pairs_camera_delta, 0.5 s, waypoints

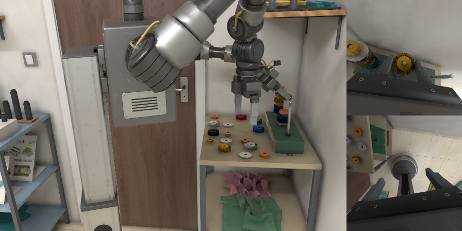R 233 -3 1040, 4 94 35, 20 34 -92, 110. L 526 -96 1503, 77 61 18, -6 35 -93, 57. Base. Camera 670, -4 -94 -35

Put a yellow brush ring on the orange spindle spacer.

R: position x=+0 y=+0 z=+0 | L: position x=+2 y=+51 z=+20 rotation rx=+0.0 ry=+0.0 rz=+0.1 grip=+12 | base forward=+0 left=+0 turn_left=+0.0
